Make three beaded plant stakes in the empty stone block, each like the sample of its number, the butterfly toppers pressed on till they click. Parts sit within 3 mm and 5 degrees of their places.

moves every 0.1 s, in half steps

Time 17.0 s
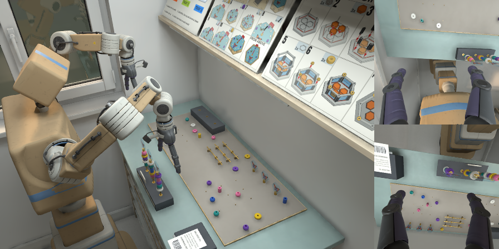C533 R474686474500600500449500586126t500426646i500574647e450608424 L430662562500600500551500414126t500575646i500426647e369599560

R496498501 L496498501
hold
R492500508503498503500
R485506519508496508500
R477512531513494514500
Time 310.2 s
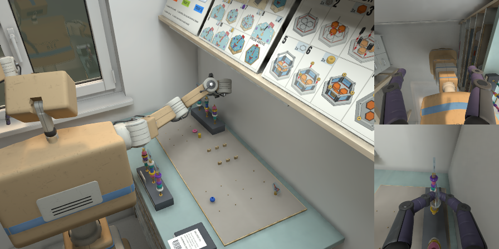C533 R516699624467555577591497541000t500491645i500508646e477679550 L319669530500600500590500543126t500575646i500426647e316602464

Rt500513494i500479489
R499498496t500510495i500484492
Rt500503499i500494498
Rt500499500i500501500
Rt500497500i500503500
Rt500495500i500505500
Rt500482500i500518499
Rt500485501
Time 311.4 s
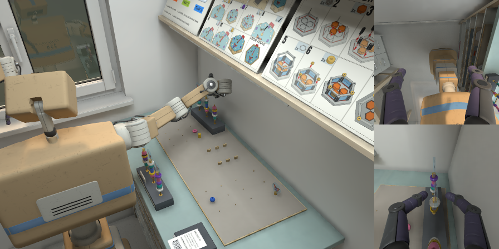C533 R516699624467555577591497541037t500473646i500526647e477679550 L319669530500600500590500543126t500575646i500426647e316602464

R499480496
R499466494
R502454488
R505448481
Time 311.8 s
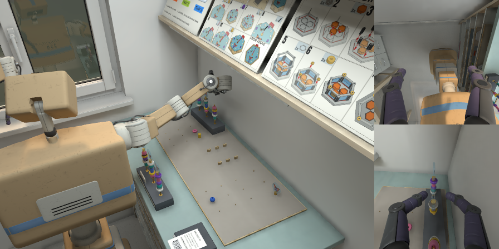C533 R517693623468555577591496541037t500473646i500526647e478676550 L319669530500600500590500543126t500575646i500426647e316602464

R506452479
R505460481
R505470485
R502480488
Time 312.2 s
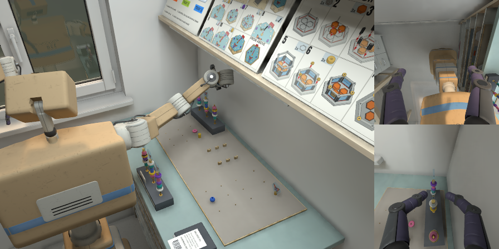C533 R518686620468555577591497541037t500473646i500526647e480674550 L319669530500600500590500543126t500575646i500426647e316602464

hold
R499494496
hold
hold
B499500500
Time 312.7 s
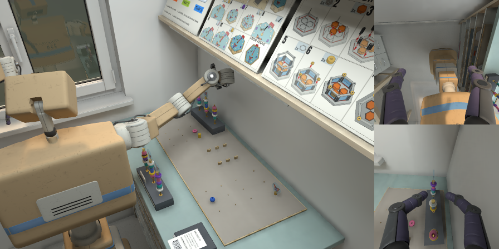C533 R518684619468555577591497541037t500473646i500526647e481673549 L319669530500600500590500543126t500575646i500426647e316602464

B490500500
B475500500
B462500500
B457500500
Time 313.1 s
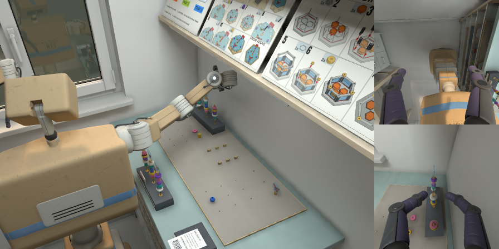C533 R522684611467555577591497541037t500473646i500526647e485673541 L323669522500600500590500543126t500575646i500426647e319602455

B460500500
B473501500
hold
hold
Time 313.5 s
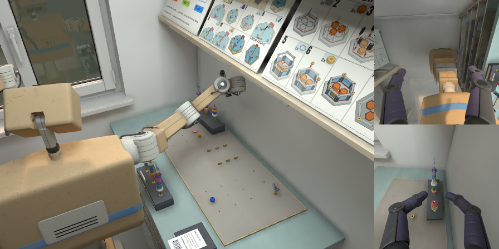C533 R528684599467554577591497541037t500473646i500526647e489673530 L328669509500600500590500543126t500575646i500426647e324603445

hold
hold
hold
hold
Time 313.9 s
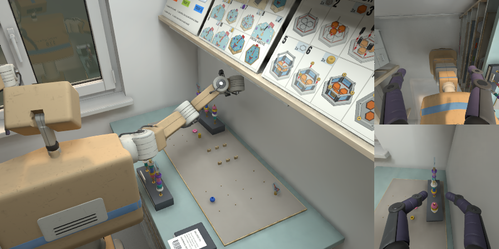C533 R527684600468555577591497541037t500473646i500526647e489673530 L328669511500600500590500543126t500575646i500426647e324602445

hold
hold
hold
hold
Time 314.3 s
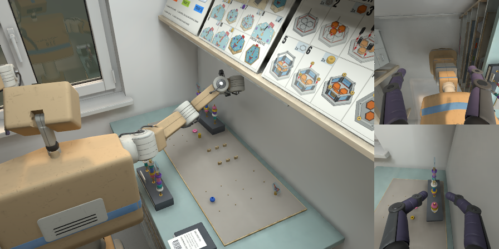C533 R527684600467555577591497541037t500473646i500526647e489673530 L328669511500600500590500543126t500575646i500426647e324602445

R501484496504504503500
R504476501508508503500
R505478507511516506500
R508482510517522509500
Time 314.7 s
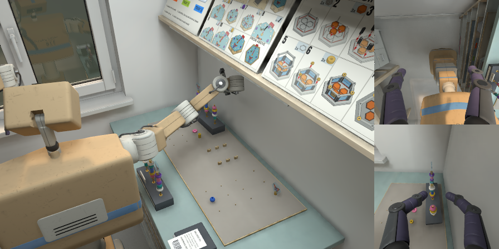C533 R528681601471550582594497535037t500473646i500526647e488673531 L328669511500600500590500543126t500575646i500426647e324602445

R512486510518526511500
R514488511520530512500
R512490510521530508500
R511492508521530506500
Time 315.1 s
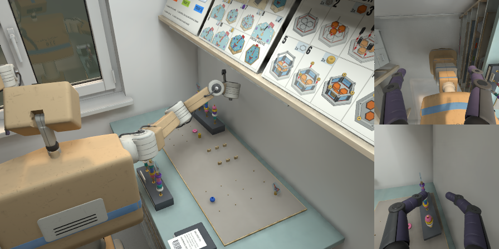C533 R532679605486535593599501514037t500473646i500526647e480675535 L328669511500600500590500543126t500575646i500426647e324602445

R512494502519532505500
R513494498517534505500
R514496492514536502500
R513498486512536502500
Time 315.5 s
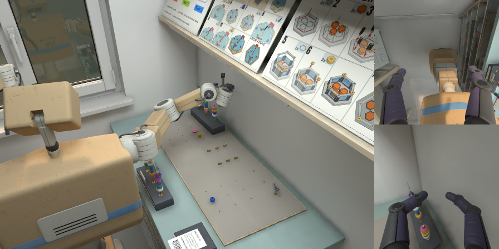C533 R535678605509522597599504490037t500473646i500526647e467673539 L328669511500600500590500543126t500575646i500426647e324602445

R514500480510536502500
R514502476508538501500
R514504468504538501500
R513506462502538500500
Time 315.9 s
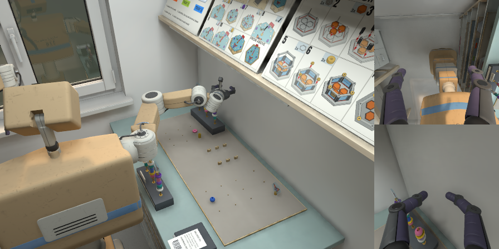C533 R539680600535516592593507463037t500473646i500527647e453663541 L328669511500600500590500543126t500575646i500426647e324602445

R513506458500538502500
R514508454497536504500
R513510447495536503500
R514512444493538505500
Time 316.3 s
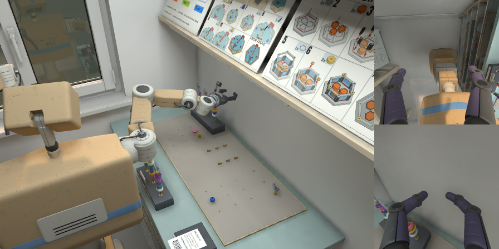C533 R543682592556518581581508442037t500473646i500527647e444655539 L328669511500600500590500543126t500575646i500426647e325602445

R514512440493536507500e467486492
R515514438492534509500e477488494
R515516438492534511500e479492494
R513516435492536511500e481494495
